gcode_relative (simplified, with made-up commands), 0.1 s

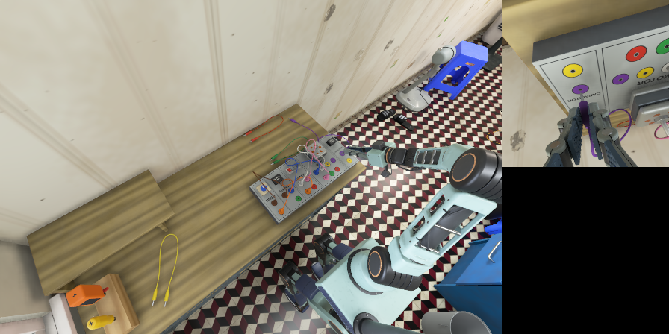R 413 -320 94, 70 1 -72, -2 100 -1, 11. Base. Camera 248 396 952, 36 -30 -88, -58 -81 4

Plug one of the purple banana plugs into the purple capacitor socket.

G91 G1 X0.0 Y0.0 Z0.0 A0.0 B0.0 C0.0 S0.0
